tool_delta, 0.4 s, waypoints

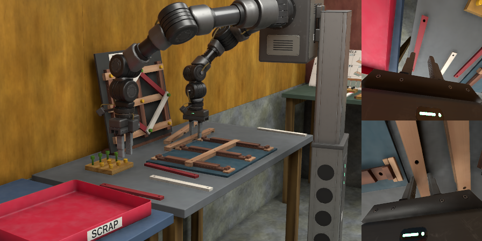R 69 615 2542, 0 100 1, -86 0 50, 29. L -184 500 1826, 0 100 0, 50 0 87, 34. Base. Camera 1432, 0 21 98, 100 0 0

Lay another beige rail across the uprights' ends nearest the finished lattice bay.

R504498484500500500471 L500500500 B500500500
